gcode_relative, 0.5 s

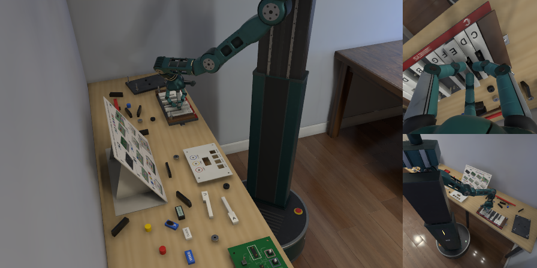R 49 -465 56, 7 7 -99, 96 -28 5, 15, tips 0 -17 148, 13 7 150, -14 8 149. Base. Camera 1352 354 954, -72 -38 -58, -45 89 -3

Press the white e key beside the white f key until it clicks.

G91 G1 X0.0 Y-0.7 Z19.7 A0.0 B0.0 C0.0 S30.4
M100 (thumb) 0.0 -6.0 3.2
M100 (index) 8.9 5.0 3.9
M100 (middle) -7.1 3.9 3.9
